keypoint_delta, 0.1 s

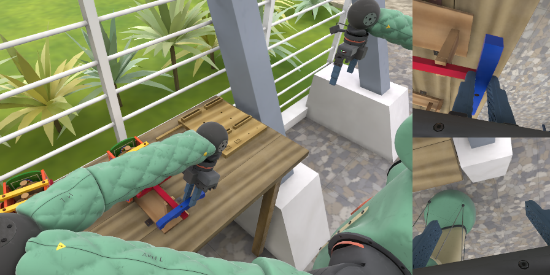R 474 531 910, 0 100 0, 73 0 68, 110. L -49 716 520, -30 91 -28, 68 0 -73, 17. Base. Camera 833, 0 67 74, 100 0 0

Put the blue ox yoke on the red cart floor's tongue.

R500500500 L500510500489500512511500488 B500500500
